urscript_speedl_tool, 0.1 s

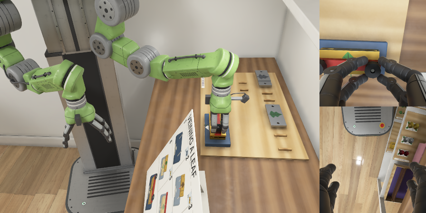R -294 664 710, 0 100 0, 99 0 12, 126, tips 18 -74 147, 18 74 147, -18 74 147, -18 -74 147. L 161 677 751, 0 100 1, -10 1 -99, 17, tips 18 16 147, 18 -16 147, -18 -16 147, -18 16 147. Base. Camera 755, -4 61 79, 100 7 0

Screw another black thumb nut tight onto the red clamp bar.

speedl(in_tool([0.000, 0.000, 0.000, 0.00, 0.00, 0.00]), a=5) # right
rq_move(0) # right
set_thumb([0.000, 0.000, 0.000]) # right
set_index([0.000, 0.000, 0.000]) # right
set_middle([0.000, 0.000, 0.000]) # right
set_ring([0.000, 0.000, 0.000]) # right
speedl(in_tool([0.000, 0.000, 0.000, 0.00, 0.00, 0.00]), a=5) # left
rq_move(220) # left
set_thumb([0.000, 0.000, 0.000]) # left
set_index([0.000, 0.000, 0.000]) # left
set_middle([0.000, 0.000, 0.000]) # left
set_ring([0.000, 0.000, 0.000]) # left
set_base([0.000, 0.000, 0.00])
